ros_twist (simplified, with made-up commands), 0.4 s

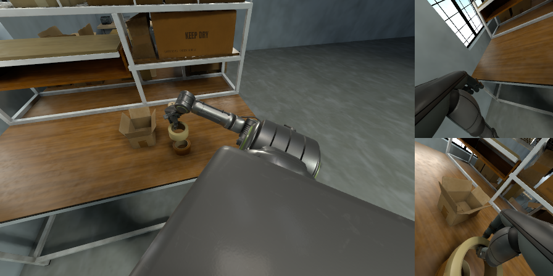R 593 -548 168, 6 -3 -100, 94 -34 7, 3, tips 19 41 148, 19 71 148, 8 53 75, -12 51 67, -26 49 61. L 728 265 269, 0 0 -100, -100 0 0, 114, tips 18 13 147, 25 -124 148, 5 -124 149, -15 -125 145, -33 -123 122. Camera 95 -72 744, 35 -60 -72, -86 -50 0

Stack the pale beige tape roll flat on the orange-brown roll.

right_twist: {linear: {x: -0.001, y: -0.001, z: -0.136}, angular: {x: 0.03, y: 0.08, z: 0.00}}
right_gripper: {position: 0.000}
right_thumb: {thumb_x: 0.000, thumb_y: 0.000, thumb_z: 0.000}
right_index: {index_x: 0.000, index_y: 0.000, index_z: 0.000}
right_middle: {middle_x: 0.000, middle_y: 0.000, middle_z: 0.000}
right_ring: {ring_x: 0.000, ring_y: 0.000, ring_z: 0.000}
right_little: {little_x: 0.000, little_y: 0.000, little_z: 0.000}
left_twist: {linear: {x: 0.002, y: -0.001, z: -0.001}, angular: {x: 0.00, y: 0.00, z: 0.00}}
left_gripper: {position: 0.114}
left_thumb: {thumb_x: 0.000, thumb_y: 0.000, thumb_z: 0.000}
left_index: {index_x: 0.000, index_y: 0.000, index_z: 0.000}
left_middle: {middle_x: 0.000, middle_y: 0.000, middle_z: 0.000}
left_ring: {ring_x: 0.000, ring_y: 0.000, ring_z: 0.000}
left_little: {little_x: 0.000, little_y: 0.000, little_z: 0.000}
